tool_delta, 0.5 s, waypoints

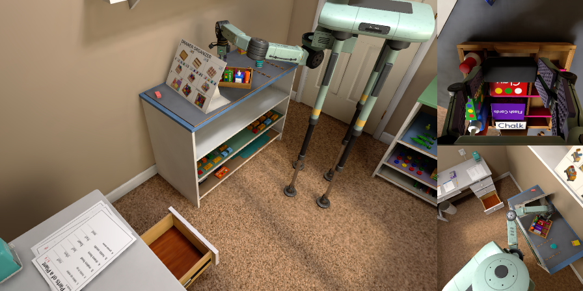R 28 841 1628, 0 100 0, 16 0 99, 75. Base. Camera 1695, 0 69 72, 100 -1 0

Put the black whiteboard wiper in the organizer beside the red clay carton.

R500502541500500500492
